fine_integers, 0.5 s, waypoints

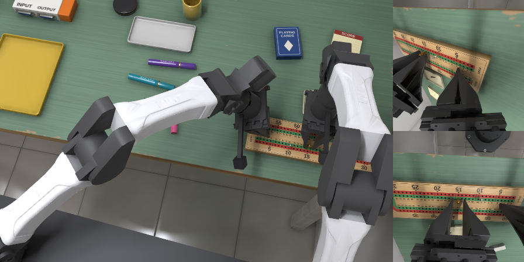R 454 -263 39, -8 0 -100, -1 100 0, 20. L 457 -163 30, 23 -50 -84, -15 83 -53, 0. Camera 73 -99 952, 35 10 -93, 25 -97 -1
45374,-26283,3883,81,-30576,-38,2004,45724,-16330,2973,-3086,28297,-8042,0

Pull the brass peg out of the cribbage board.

45369,-26257,3608,79,-30581,-62,666,45834,-16449,2961,-3051,28251,-8317,0
